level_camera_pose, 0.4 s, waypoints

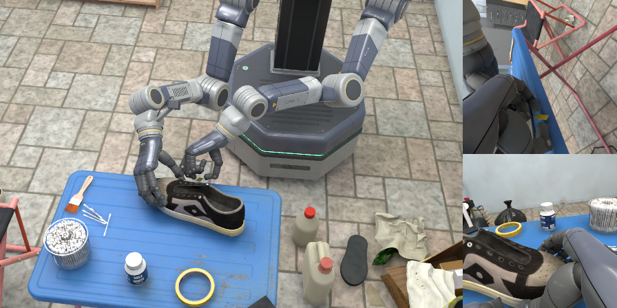R -109 1027 741, 56 67 -49, -47 -22 -85, 74, tips 15 2 124, 21 91 125, 4 91 125, -13 89 121, -27 88 109. L -44 1065 800, -3 77 -64, 100 0 -5, 8, tips 17 -31 106, 18 -64 108, 6 -43 74, -10 -40 66, -22 -39 60. Camera 1518, 2 77 64, 100 -3 0
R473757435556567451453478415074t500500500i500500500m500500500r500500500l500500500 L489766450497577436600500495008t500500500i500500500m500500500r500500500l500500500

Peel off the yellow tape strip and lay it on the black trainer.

R473757435556567451453478415059t500513500i500492500m500496499r500497500 Lt500501501
